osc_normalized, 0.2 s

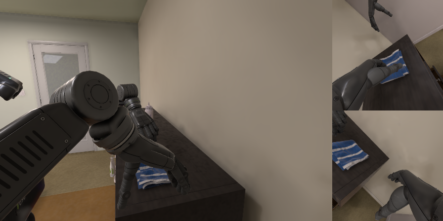R 410 -291 116, 0 0 -100, 98 18 0, 96, tips 15 -12 123, 21 106 124, 4 106 125, -12 107 121, -28 103 103. L 450 45 85, 14 3 -99, -25 97 0, 16, tips 74 -61 104, 22 -94 122, 5 -90 117, -13 -85 112, -31 -73 96. Camera 345 -585 346, 30 93 -20, 95 -31 0

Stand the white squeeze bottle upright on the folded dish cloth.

[0.000, 0.000, 0.000, 0.000, 0.000, 0.000, -1.00, 0.000, 0.000, 0.000, 0.000, 0.000, 0.000, 0.000, 0.000, 0.000, 0.000, 0.000, 0.000, 0.000, 0.000, 0.000, 0.000, 0.000, 0.000, 0.000, 0.000, 0.000, -1.00, -0.253, 0.238, 0.033, -0.004, -0.020, 0.006, -0.003, -0.067, 0.028, 0.006, -0.069, 0.028, 0.007, -0.158, 0.004]
